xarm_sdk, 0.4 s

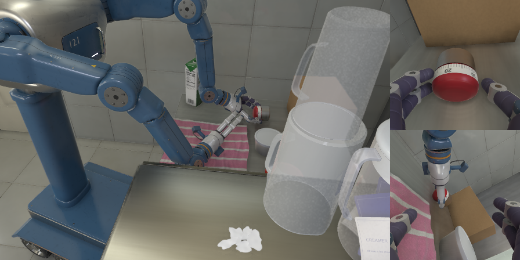R 609 161 90, 25 97 4, 42 -14 90, 108, tips 0 -63 145, 12 62 147, -12 62 147. L 667 368 33, 79 40 -46, 37 -91 -16, 67, tips 0 47 146, 12 -37 147, -12 -38 147. Camera 809 -658 717, -30 73 -61, 92 38 1
right.set_servo_cartesian([608.7, 160.6, 90.2, 87.3, -26.0, 166.8])
right.set_gripper_position(728)
right.move_thumb(0.0, -63.3, 145.5)
right.move_index(11.5, 61.9, 146.6)
right.move_middle(-11.5, 61.9, 146.6)
left.set_servo_cartesian([667.5, 367.7, 33.0, -160.7, -60.8, 5.0])
left.set_gripper_position(453)
left.move_thumb(0.0, 46.5, 146.0)
left.move_index(11.5, -37.2, 146.8)
left.move_middle(-11.5, -38.2, 146.9)

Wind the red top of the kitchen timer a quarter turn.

right.set_servo_cartesian([608.8, 160.3, 90.3, 87.3, -26.0, 166.9])
right.move_thumb(0.0, -63.4, 145.2)
right.move_index(11.5, 62.2, 146.5)
right.move_middle(-11.5, 62.2, 146.5)
left.set_servo_cartesian([667.7, 367.5, 32.7, -160.7, -60.7, 4.9])
left.set_gripper_position(283)
left.move_thumb(0.0, 37.2, 145.0)
left.move_index(11.5, -27.1, 146.0)
left.move_middle(-11.5, -27.4, 146.0)
